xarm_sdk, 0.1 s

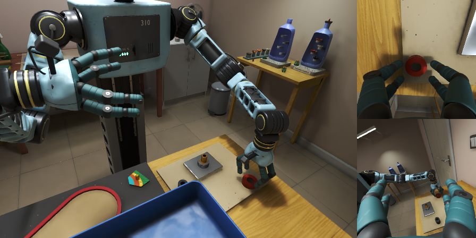R 430 -173 1221, 12 99 -7, 92 -13 -37, 112, tips 19 -66 131, 19 66 131, -19 66 131, -19 -66 131. L 562 193 851, 0 0 -100, -100 0 0, 53, tips 19 34 131, 19 -35 131, -19 -34 131, -19 34 131. Base. Camera 786 -304 1381, -66 50 -55, 58 81 5
right.set_servo_cartesian([430.5, -172.8, 1221.4, -100.8, -68.0, 3.3])
right.set_gripper_position(850)
right.move_thumb(18.6, -65.9, 131.2)
right.move_index(18.6, 65.7, 131.2)
right.move_middle(-18.6, 65.7, 131.2)
right.move_ring(-18.6, -65.7, 131.2)
left.set_servo_cartesian([562.0, 193.3, 850.8, 179.7, -0.1, -90.0])
left.set_gripper_position(403)
left.move_thumb(18.6, 34.4, 131.0)
left.move_index(18.6, -34.8, 131.2)
left.move_middle(-18.6, -34.1, 131.0)
left.move_ring(-18.6, 34.2, 131.3)
base.move(0.0, 0.0, 0.0)

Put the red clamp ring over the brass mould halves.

right.set_servo_cartesian([430.5, -172.8, 1221.4, -100.9, -68.2, 3.4])
left.set_servo_cartesian([562.3, 193.5, 848.9, 179.8, -0.1, -90.0])
left.set_gripper_position(406)
left.move_thumb(18.6, 34.6, 131.0)
left.move_index(18.6, -35.1, 131.3)
left.move_middle(-18.6, -34.4, 131.0)
left.move_ring(-18.6, 34.5, 131.3)
